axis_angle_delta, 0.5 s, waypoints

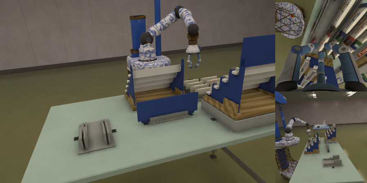R 405 221 154, 7 -1 -100, 100 -6 7, 21, tips 0 -19 146, 16 9 146, -16 9 146. Base. Camera 1552 -500 492, -90 24 -36, 28 96 -7

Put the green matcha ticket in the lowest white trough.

position: -3.5 7.3 -5.6; rotation: -0.02 -1.00 -0.03 1.7; gripper: 2.2; thumb: 0.0 0.0 0.0; index: 0.0 0.0 0.0; middle: -0.1 0.0 0.0
base: 0.0 0.0 0.0
